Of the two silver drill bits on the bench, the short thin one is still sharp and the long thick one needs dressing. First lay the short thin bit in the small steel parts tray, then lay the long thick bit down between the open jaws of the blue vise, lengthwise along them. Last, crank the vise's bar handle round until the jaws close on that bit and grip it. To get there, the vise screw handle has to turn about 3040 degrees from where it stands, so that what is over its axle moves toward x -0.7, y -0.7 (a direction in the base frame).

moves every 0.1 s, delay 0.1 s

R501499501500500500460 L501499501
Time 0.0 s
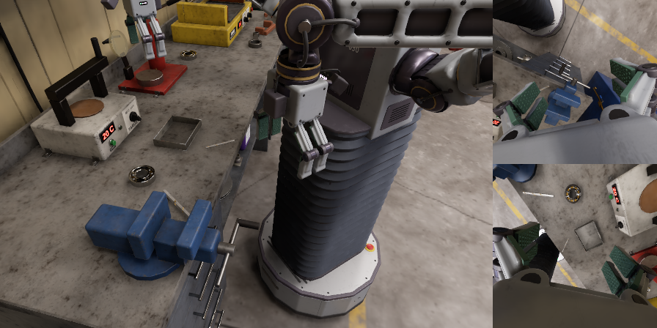C540 R436574452500600500448500586112e475535543 L517586359499600499552500415112e619529354

R504505503500500500460
R510514506500501500460
R516525510500502500460 L501498501
R521534513500502500460
R524540514500502500500e498511521
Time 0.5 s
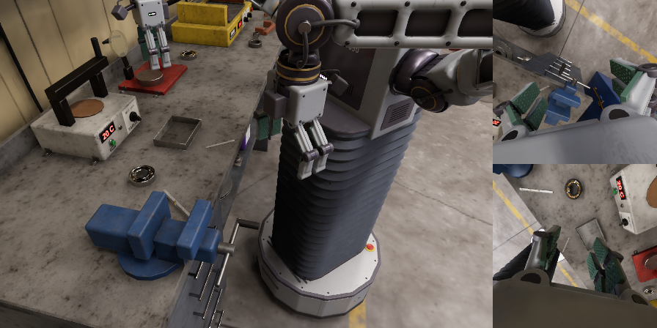C540 R440582454500600500450500587054e475536547 L517586359500600499552500415112e619529354

R525542515500502500500e499511520
R525541515500502499500e499512518
R525542514500502499500e498514517
R525542514500502500500e498514515
R526542515500502500500e498514514
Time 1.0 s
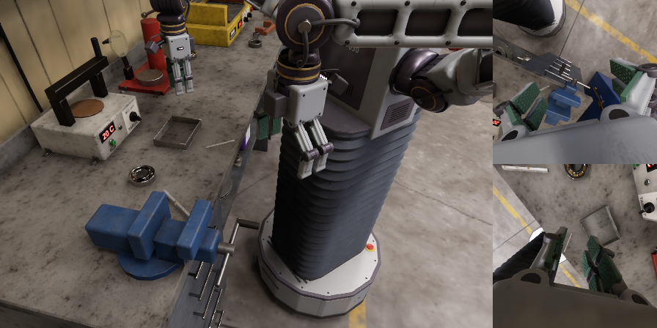C540 R453605461499600500453500588039e474543559 L517586359500600499552500415112e619529354

R526543515500502499500e498514513
R525542515500503499500e498513511
R526543515e495521511
R526542514500502500500e494525512
R524541513500502500500
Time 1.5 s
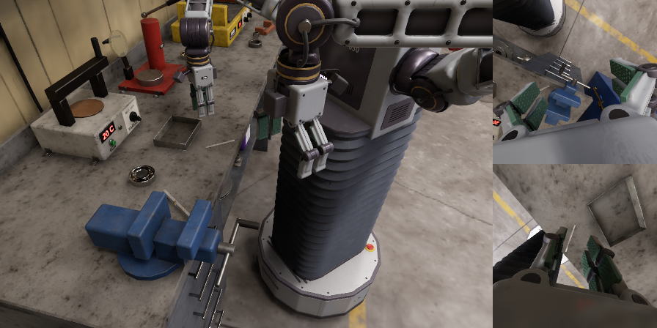C540 R466629469500600500457500590039e473551567 L517586359500600499552500415112e619529354

R521541512500503500500
R518538510
R514535508e494522502
R509529505e494523502
R506525503e494522500
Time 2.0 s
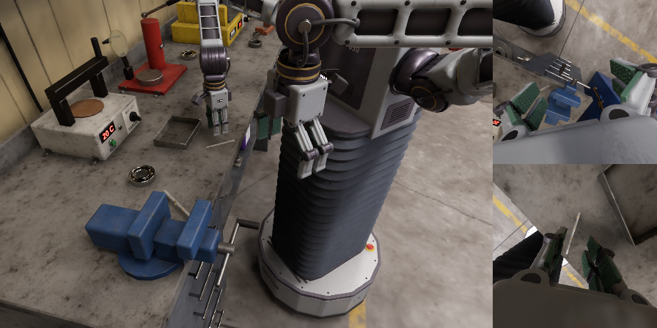C540 R475650474500600500460499592039e471562570 L517586359500600499552500415112e618529354

R504518502e496515500
R502511501e497509498
R501506501e498504498
R501501500
hold
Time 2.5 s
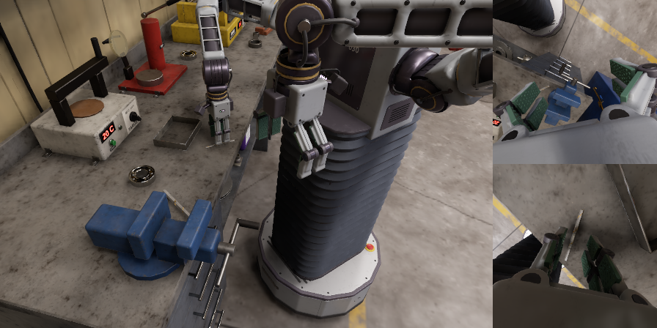C540 R475658474500600500460500592039e469569570 L517586359500600499552500415112e618529354

R501499501
hold
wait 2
R501497501
hold
hold
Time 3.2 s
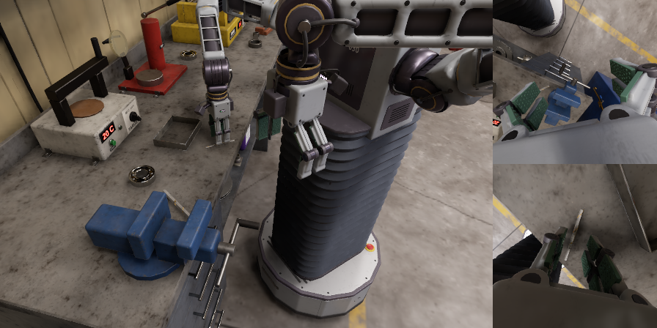C540 R476658474500600500460500592039e469569570 L517586359500600499552500415112e618529354

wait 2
R501500499
R501502498500500500488
R501503498
R501504499500500500483
R501504499
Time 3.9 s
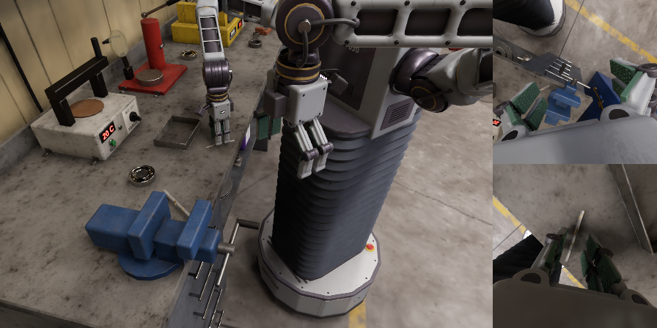C540 R476659474500600500460499592029e469569569 L517586359500600499552500415112e618529354

R501505500
R501505501
R501504501
R501504500
R501504500
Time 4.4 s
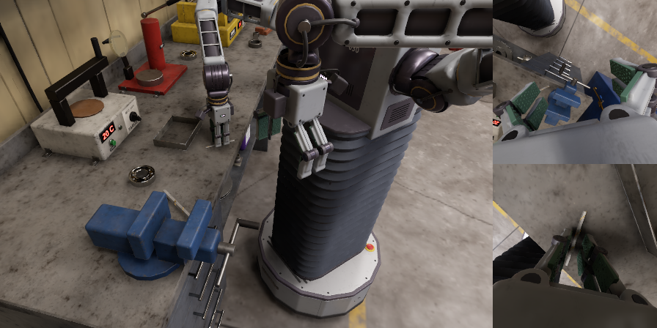C540 R476662473500600500460500592022e468570567 L517586359500600499552500415112e618529354

R501505501
R501505501
R501499501
hold
hold
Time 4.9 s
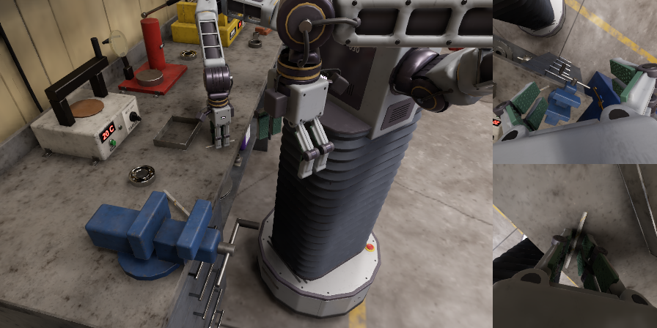C540 R476664473499600500460499592022e468571567 L517586359499600499552500415112e618529354

hold
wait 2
R501500501
R501501501500500500490
R501501501500500500490
R501501500500500500482
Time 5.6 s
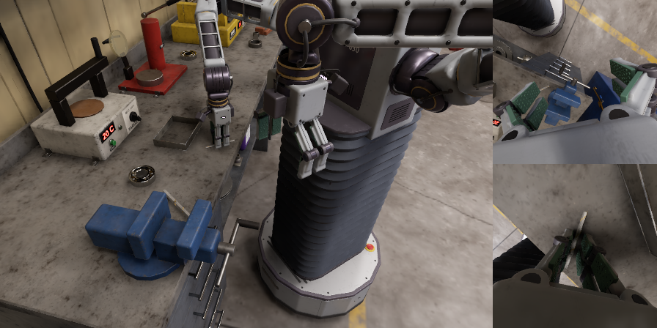C540 R476664473499600500460500592013e468571567 L517586359500600499552500415112e618529354

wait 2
R500500501
R500499501
R500495501
R500490501
R499482501
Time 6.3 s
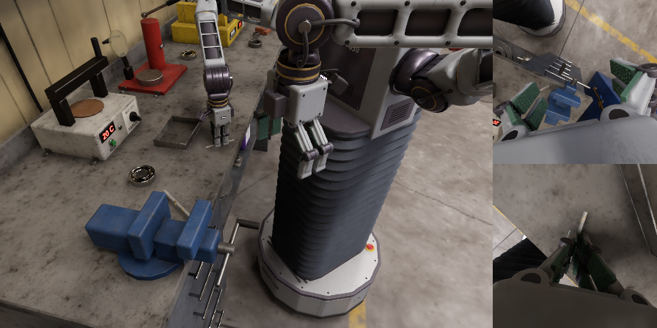C540 R476664473500600500460500592006e468571567 L517586359500600499552500415112e618529354

R499477501
R497475501
R496477502
R495483503
R496488502
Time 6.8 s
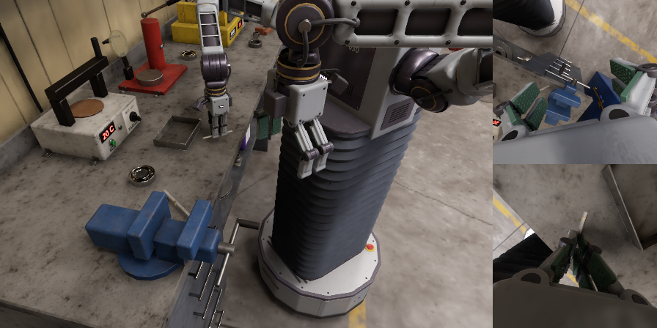C540 R474653474500600500460500592006e470568571 L517586359500600499552500415112e618529354

R498494501
hold
hold
hold
R491498504500498500500
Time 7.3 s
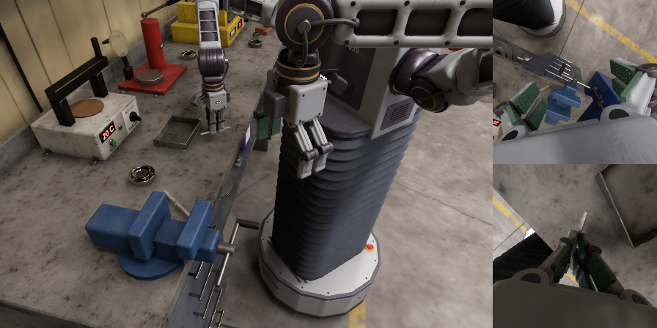C540 R473650474500600500460500592006e471568572 L517586359500600499552500415112e618529354

R479498508500497500500e503500506
R467498513500496500500e505501510
R459497515500495500500e505502511
R454497517500494500500
R453498517500494501500
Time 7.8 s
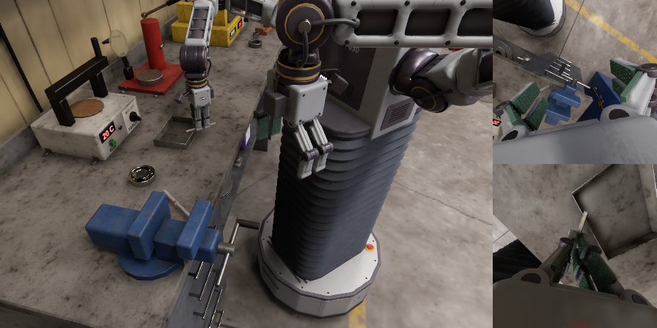C540 R457650480501600500453500588006e473569576 L517586359500600499552500415112e618529354

R457501516500494501500
R463504514500495501500
R474513509500497501500
R485520505
R495521502
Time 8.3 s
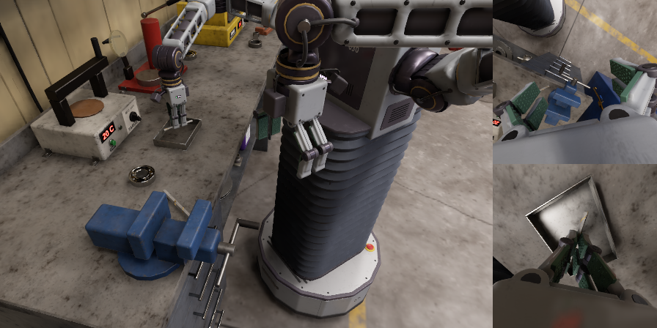C540 R438654486501600500446500584006e473572578 L517586359500600499552500415112e619529354

R500518501e496502494
R501512500e497499495
R501507500
R502504501
R501503501500500500510
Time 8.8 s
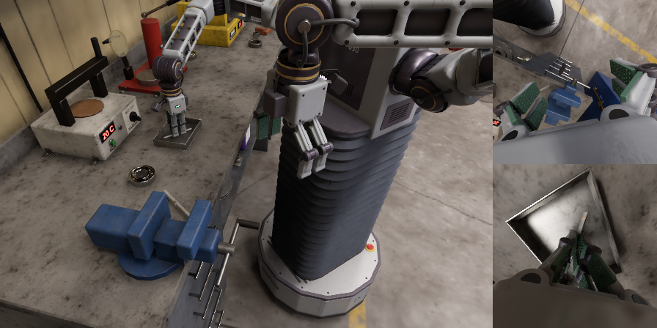C540 R437662487500600500446500584006e472573576 L517586359500600499552500415112e619529354

R501501500
hold
hold
hold
hold
R501487501500500500506 L502501501499502503478
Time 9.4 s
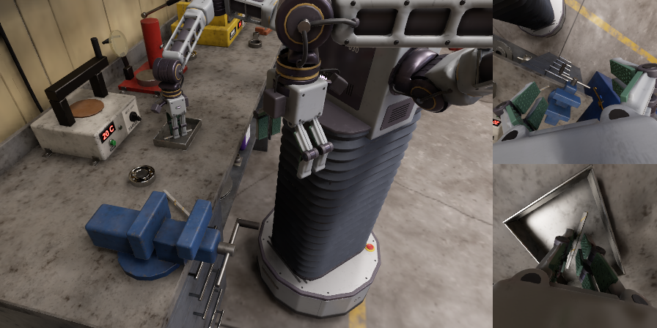C540 R437663487500600500446500584016e472573576 L517586359500600499552500415112e619529354

R502475501500500500540 L503503501498504507500
R504462501500500500540 L506505501497507511500
R507455502500500500534 L507507501497509514500
R512456504 L507508502496509516500
R516463506e508492510 L506509502496509516500
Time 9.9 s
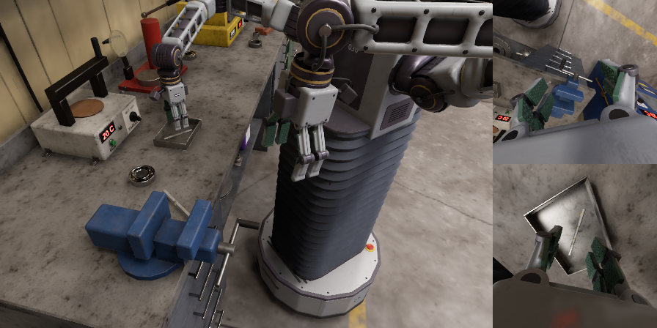C540 R438649487500600500446500584060e474571580 L518588359485599496544503410090e628534351

R517470507 L505508503496510516500
R514475506 L505508503496510515500
R511483505 L504508503496510515500
R507487503 L503507503497509515500
R505493502 L502507503497509516500
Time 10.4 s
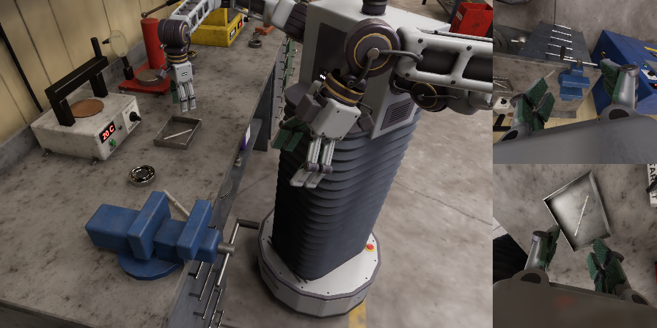C540 R445634490500600500446500584060e479570585 L520593361457590494526506404090e644552346

L502506503496510516500
L501506504496510516500
L500504504496509515500
L500502503497505509500
hold
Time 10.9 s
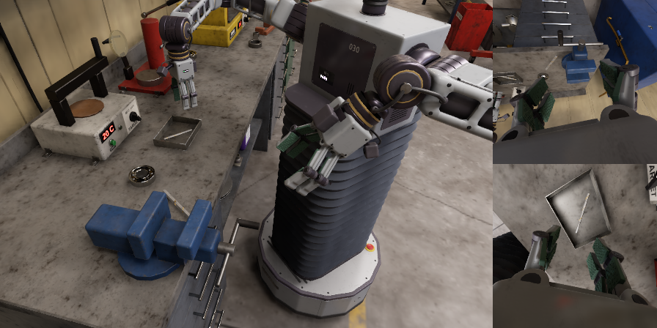C540 R446633491500600500446500584060e479570586 L521597362433574498507503400090e654582344

R500499501
L501499501
Re499498498 Le498502499
hold
hold
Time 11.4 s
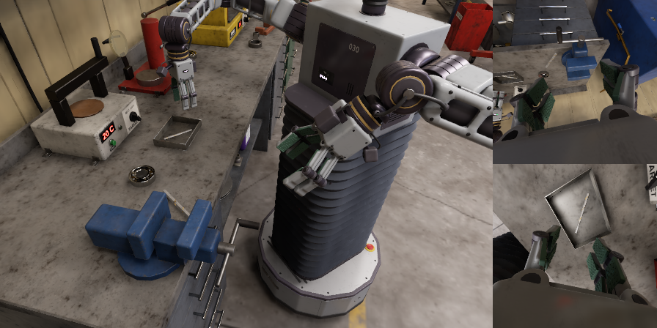C540 R446633491500600500446500584060e479569586 L520598362431572498506502400090e655585344

Le496502499
Re499499499
Le497506498
hold
Le495506499
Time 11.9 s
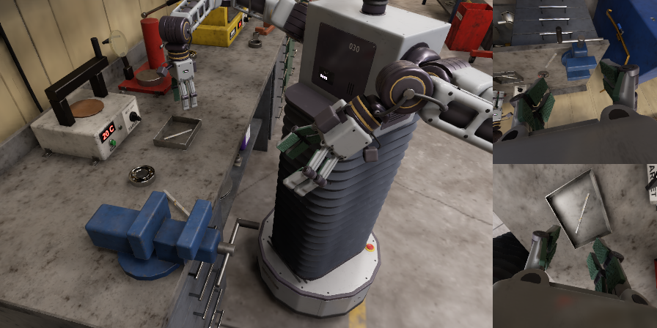C540 R446633491500600500446500584060e479569586 L520598362431572498506502400090e653589344

hold
Le493515498
Le491521498
Le491520499
Le489518500
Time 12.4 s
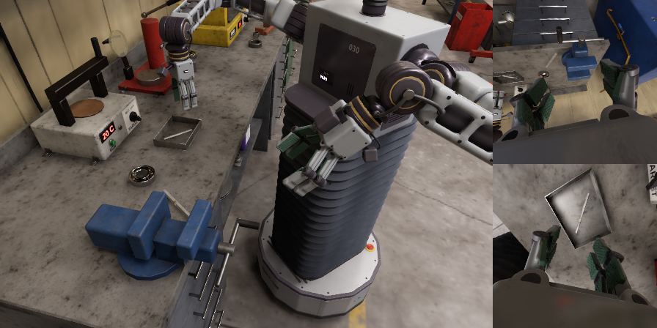C540 R446633491500600500446500584060e479570586 L520598363431572498506503400090e650597343

Le488521500
Le487522500
Le486522501
Le486522501
L500500502499502500460e485520502
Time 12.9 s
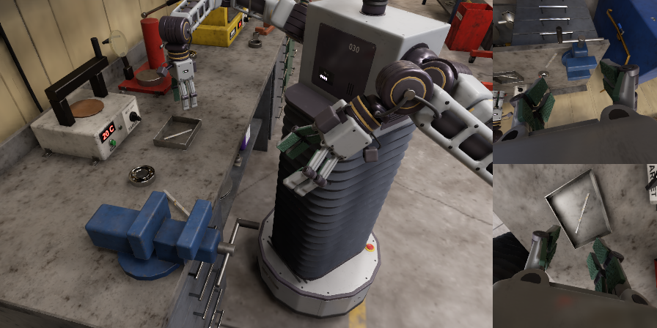C540 R446633491500600500446500584060e479569586 L520598362431572498506503400090e644608343

L495508507498506499460
L490512510496509498460
L487512511496509497462
L486507510497507496500
L485506509498506495500
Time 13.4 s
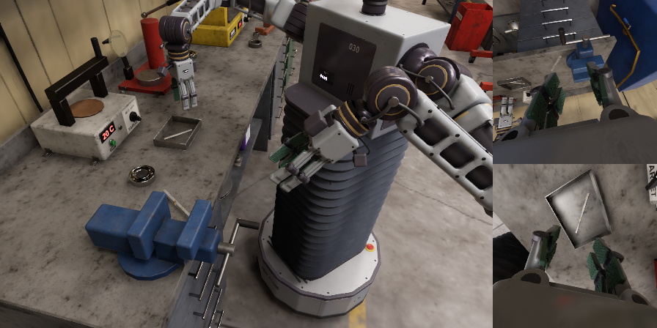C540 R446633491500600500446500584060e479569586 L516602366433574502495498400042e637613343

L485506510498505495500
L481507511497506494500
L476509515496509493500
L470511518496510491500
L465513520495511490500
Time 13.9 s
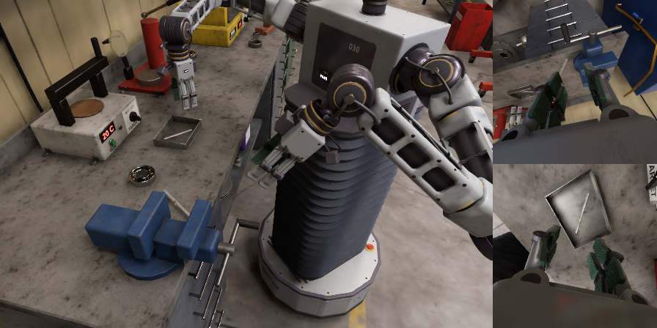C540 R446633491500600500446500584060e479569586 L506607371442581506483494402042e618615341

L462514521495513489500
L461514522494514488500
L461514522494513488500
L462514522494512489500
L462515521495513489500
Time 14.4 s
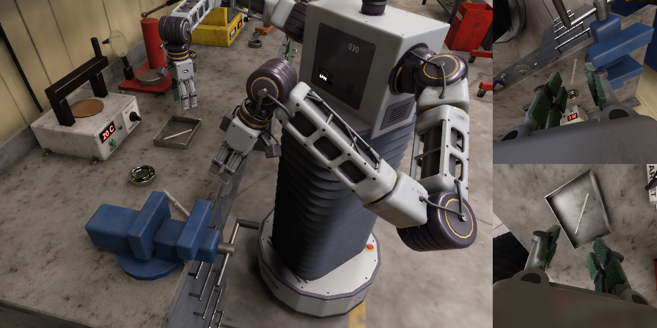C540 R446633491500600500446500584060e479569586 L485615382463593508459492409042e586615346

L461515521495513489500
L461515522495513489500e453474522
L462515521495513489500e458463520
L464516518494512490500e458468527
L469521516495512490500e462484534
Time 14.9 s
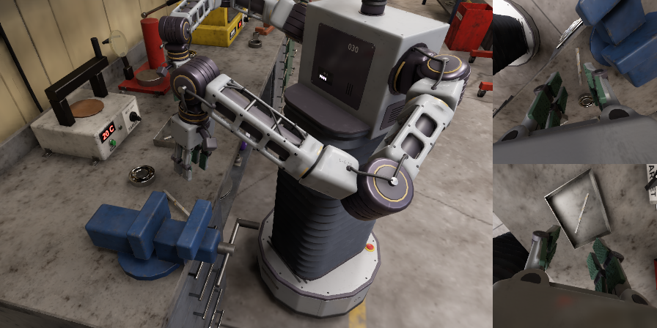C540 R446633491500600500446500584060e479569586 L464624394487599505437496423042e559603357

L474528514496511492500e468494534
L482537509498506495500e481504525
L489544506
L496544502
L500539500
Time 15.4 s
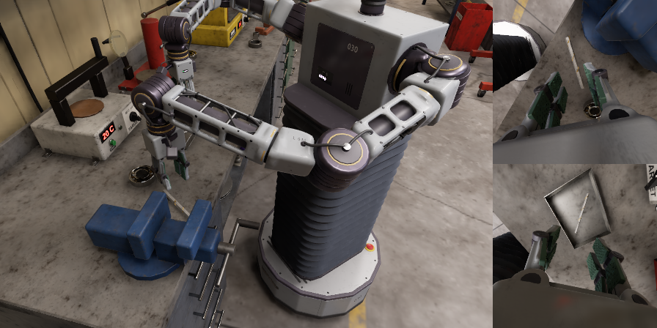C540 R446633491500600500446500584060e479569586 L451641400502600500426501433042e546601371

L502531499
L502524500
L501517500
L501511500
L502505500
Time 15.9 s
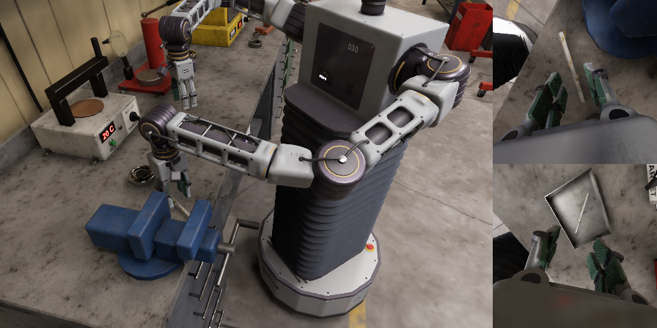C540 R446633491500600500446500584060e479569586 L450657400501600500426501433042e547608372

hold
hold
hold
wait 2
R502498499 L502497499
L503496499
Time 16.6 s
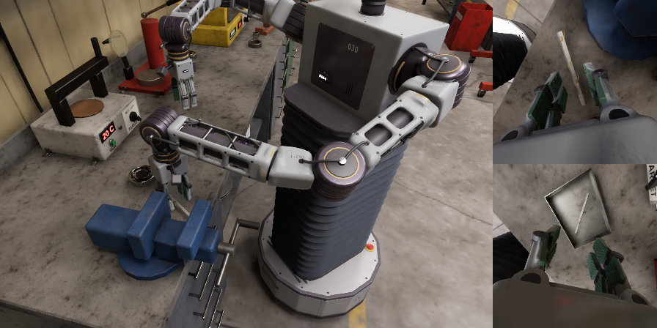C540 R446633491500600500446500584060e479569586 L450659400500600500426500433042e547609372

hold
R502498499
hold
L501499500
L502500499
L503501499500500500491
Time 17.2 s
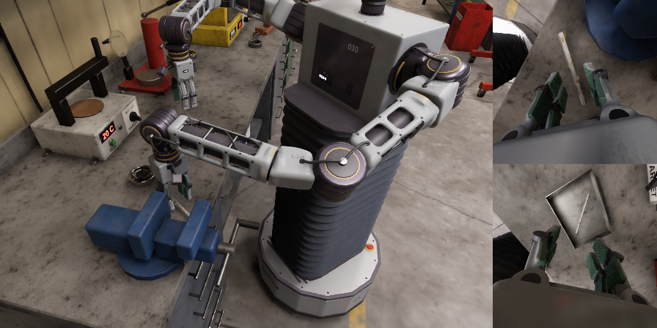C540 R446633490500600500446500584060e479569586 L451658400500600500426500433042e547609372

L504503498
L504503498500500501485
L503504498
L502504499
L502505500
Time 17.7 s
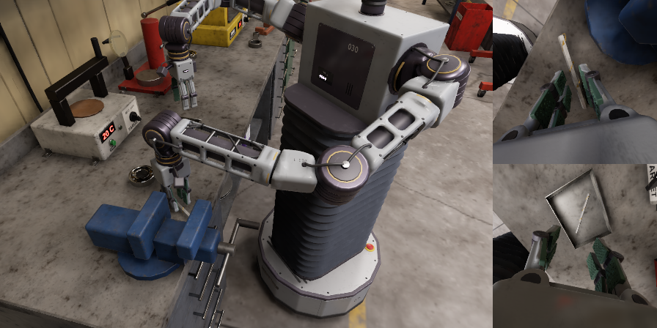C540 R446633490500600500446500584060e479569586 L451661399500600500426500433027e549610371

L502504501
L502504500
L501504500
L501505499
L501504500
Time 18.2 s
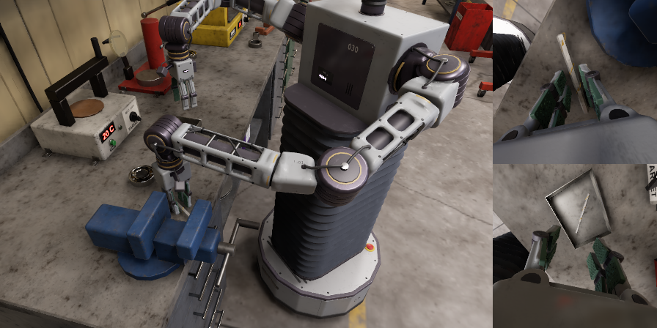C540 R446633490500600500446500584060e479569586 L452664399500600500426500433026e549612371

L502504500
L502498500
hold
hold
hold
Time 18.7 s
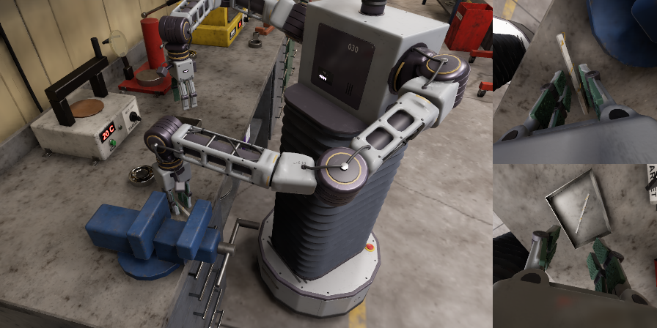C540 R446633490500600500446500584060e479569586 L452664399500600500426500433026e549612372

hold
hold
L501499499
L501500499500500500474
hold
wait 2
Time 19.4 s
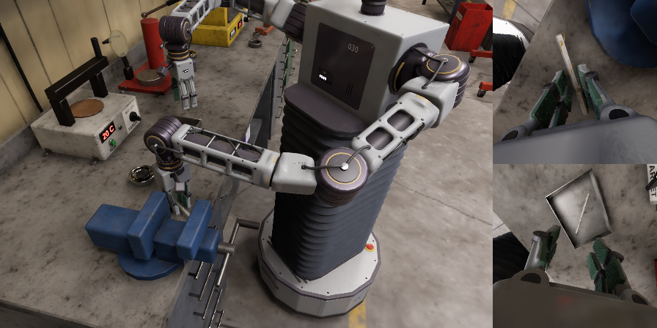C540 R446633490500600500446500584060e479569586 L451664399500600500426500433017e549612372

hold
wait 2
L502494500
L502489500
L501481498
L502476497
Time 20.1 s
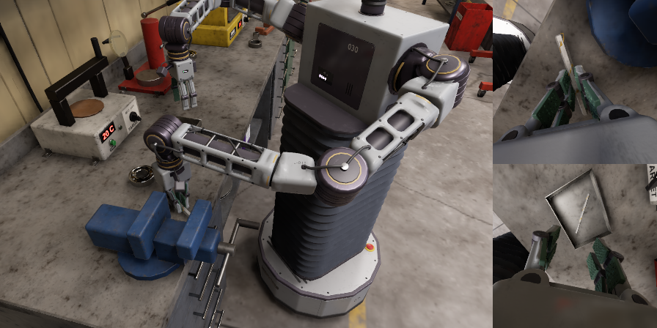C540 R446633490500600500446500584060e479569586 L452663399500600500426500433012e549611371

L502474496
L503476495
L502481494
L502487494
hold
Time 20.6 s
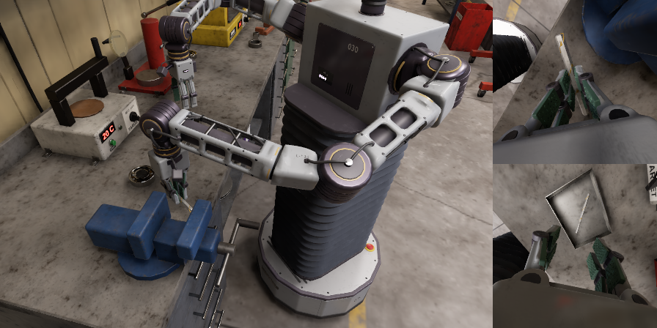C540 R446633490500600500446500584060e479569586 L452652397500600500426500433012e549607370

hold
hold
hold
L502489498500505500500
L502478495500510500500
L502466493500514500500
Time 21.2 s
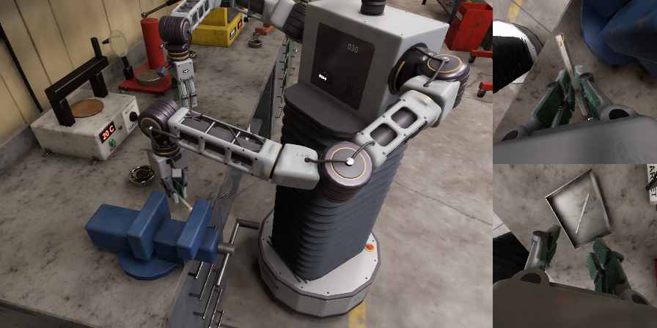C540 R446633490500600500446500584060e479569586 L452650396500600500424500434012e549606369

L503461492500516500500
L503459490500518500500
L503461488500519500500
L503466484500520500500e500478496
L504472480500520500500
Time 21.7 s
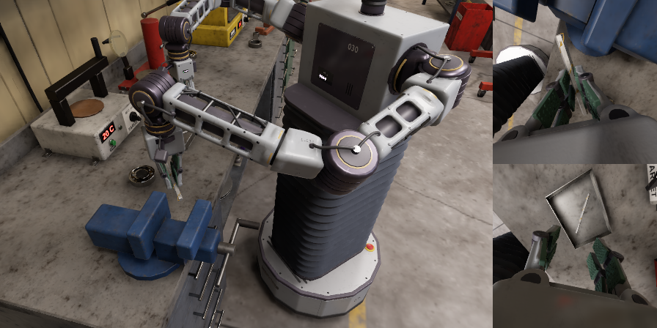C540 R446633490500600500446500584060e479569586 L453631391500600500408500460012e548597367

L505479475500519500500
L506485471500519500500
L506491467500519501500
L507496465500518501500
L507500466500516500500
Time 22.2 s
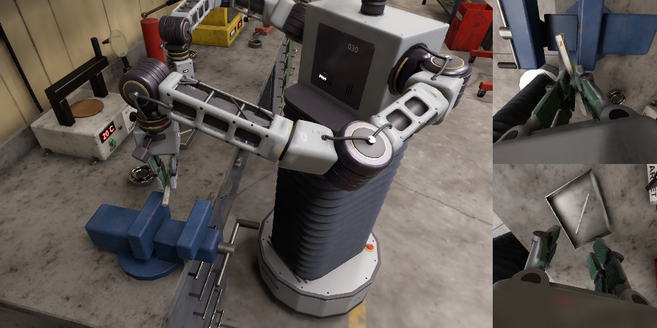C540 R446633490500600500446500584060e479569586 L454621378500600500400500495012e551590362

L506502468500514500500
L505502474500512500500
L504501479500510500500
L503500486500507501500
L503499491499504501500
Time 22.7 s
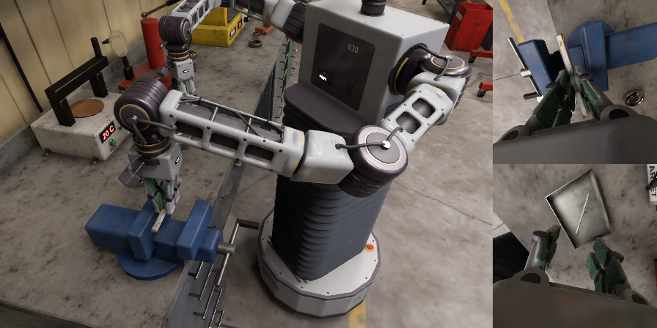C540 R446633490500600500446500584060e479569586 L457623363501600500402501520012e555590359

L503499495
L502498498500501500500
hold
hold
L504508498
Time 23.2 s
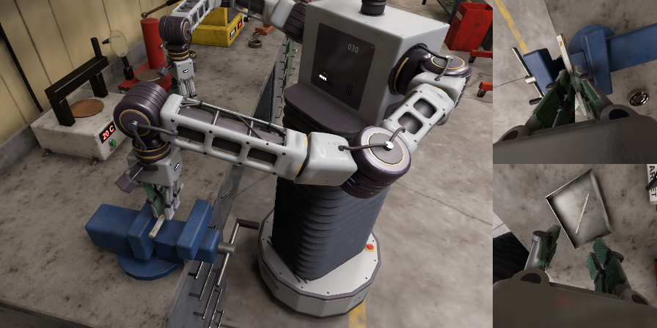C540 R446633490500600500446500584060e479569586 L457623360500600500403500524012e556590358

L506517497
L505524497
L503523499
L502521500e500507501
L502516500
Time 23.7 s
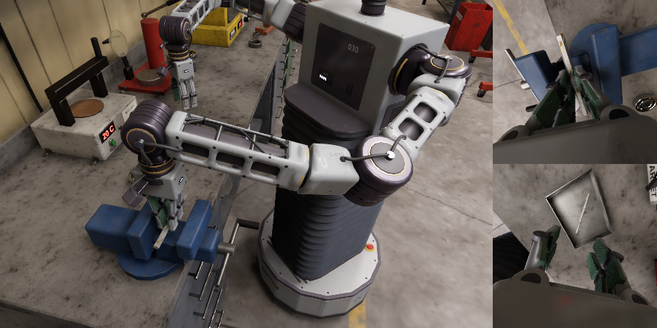C540 R446633490500600500446500584060e479569586 L458632359500600500403500524012e558594357

L502510500
L502507500
L502505500
L502503500
L501502500
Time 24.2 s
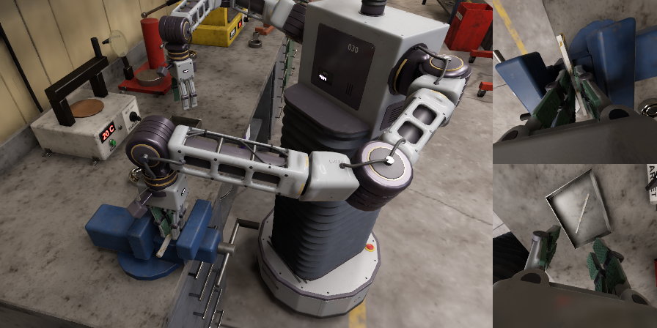C540 R446633490500600500446500584060e479569586 L458639359500600500403500524012e559597356

L501502500500500500510
L502501500500500500509
hold
hold
hold
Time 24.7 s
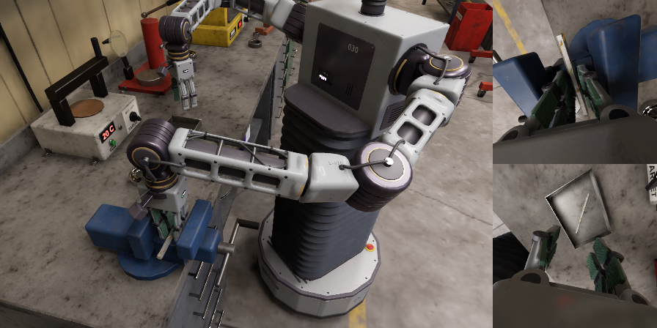C540 R446633490500600500446500584060e479569586 L458640359500600500403500524021e559597356

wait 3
L502500499
hold
hold
L502488499
L502475499
L501460500
L502456501
L502468501e495479502
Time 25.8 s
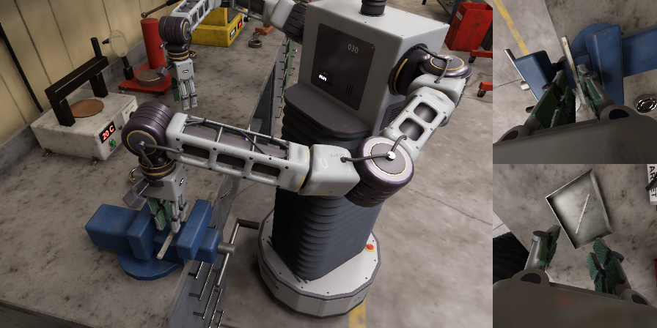C540 R446633490500600500446500584060e479569586 L458629359500600500403500524021e558594356

L502488500e498481500
Le500483499
L502499499e500485499
Re498498497 Le499486500
Le499486501
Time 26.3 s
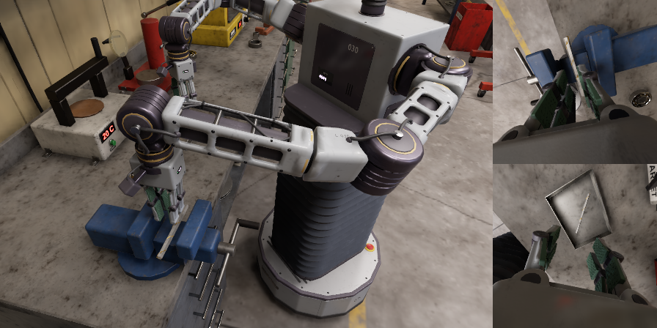C540 R446633490500600500446500584060e479569586 L458624359500600500403500524021e558584355

Le500486501
L502499500e498486502
L503497500500500501519e500485501
L510487500500501504500
L519476501500502509500
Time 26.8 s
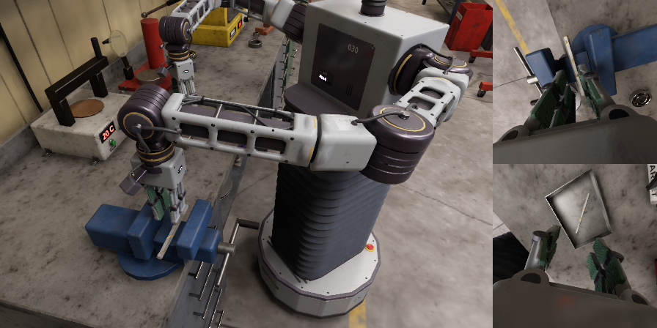C540 R446633490500600500446500584060e479569586 L459623359499600500403499524030e560576355

L525478501500503513500
L528486501501504514500
L529492502501504515500
L530494503501504517500
L531497503500505517500e555509481
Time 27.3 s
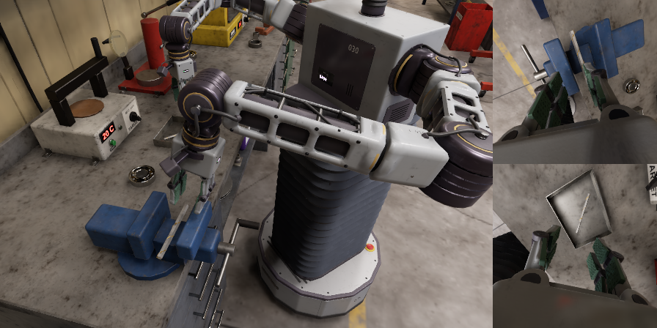C540 R447633490500600500446500584060e479569586 L472615360474597500408476530040e581576342

L531499503500505517500
L531503504501505518500
L530507503501505518500
L529509502500505518500
L528513503500505518500
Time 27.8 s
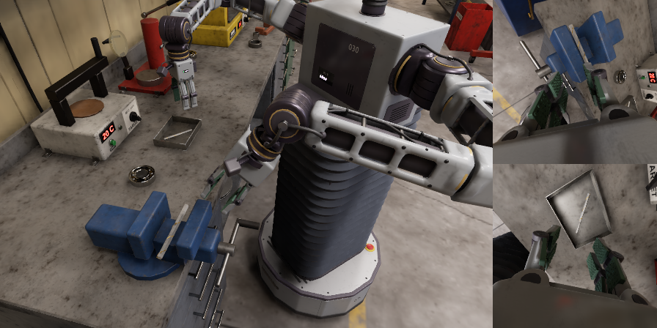C540 R447633490500600500446500584060e479569586 L487617362444583503424448538040e613582335

L528514504501504518500
L528514504501504517500
L528515503500505518500
L528515503500505518500
L527515503500505518500
